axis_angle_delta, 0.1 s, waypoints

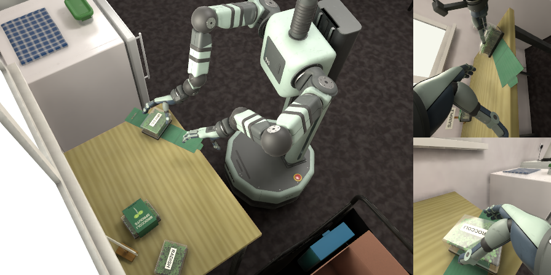R 601 -72 62, 58 51 -63, 66 -75 0, 81, tips 13 -18 99, 18 95 101, 3 96 102, -11 96 98. L 469 123 64, 35 18 -92, -82 53 -21, 81, tips 13 31 89, 18 -110 89, 3 -111 91, -11 -111 88. Base. Camera 701 790 1297, -18 -48 -86, -94 35 0

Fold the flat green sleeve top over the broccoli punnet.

right position: -1.2 -1.0 2.6; thumb: 0.0 -0.1 0.0; index: 0.0 -0.1 0.0; middle: 0.0 0.0 0.0; ring: 0.0 0.1 0.0
left position: 0.0 0.1 0.0; rotation: -0.83 0.55 -0.14 0.3; thumb: 0.0 0.0 0.0; index: 0.1 0.0 0.0; middle: 0.0 0.0 0.0; ring: 0.0 0.0 0.0
base: -0.1 0.0 0.0
